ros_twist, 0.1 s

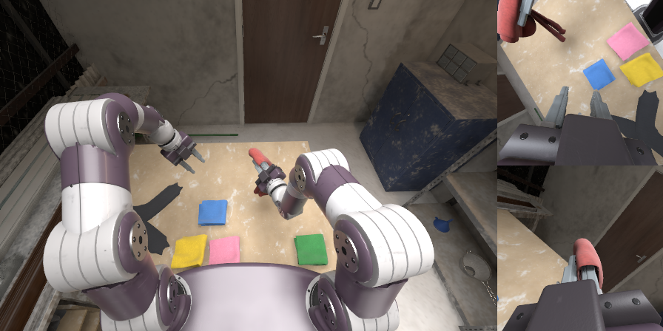R 528 -36 1156, 90 42 -7, 36 -65 67, 10. L 480 185 1198, 7 -37 -93, -70 64 -31, 40. Base. Head 0 52. Camera 18 1 1783, 62 0 -79, 0 -100 0

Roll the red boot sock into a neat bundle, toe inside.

right_twist: {linear: {x: -0.003, y: -0.003, z: -0.004}, angular: {x: -0.65, y: -0.23, z: 0.12}}
right_gripper: {position: 0.000}
left_twist: {linear: {x: 0.000, y: 0.000, z: 0.000}, angular: {x: 0.00, y: 0.00, z: 0.00}}
left_gripper: {position: 0.040}
cmd_vel: {linear: {x: 0.000, y: 0.000}, angular: {z: 0.00}}
head: {pan: 0.00, tilt: 0.00}
